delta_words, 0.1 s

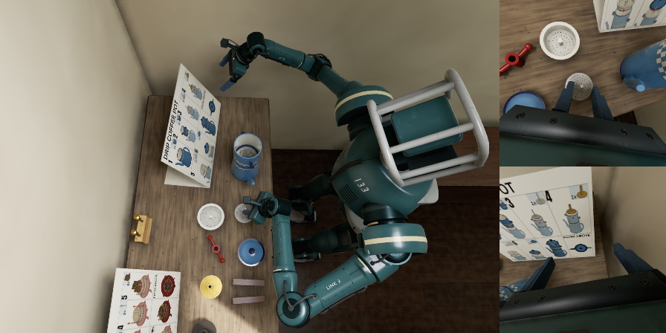R -46 1003 788, -57 82 -4, -6 0 100, 110. L 63 1141 288, -44 87 21, 44 0 90, 33. Base. Camera 1250, 6 93 37, 100 -6 0

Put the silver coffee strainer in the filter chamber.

R right 0 L left 1 down 2 near 1 tipaway 0
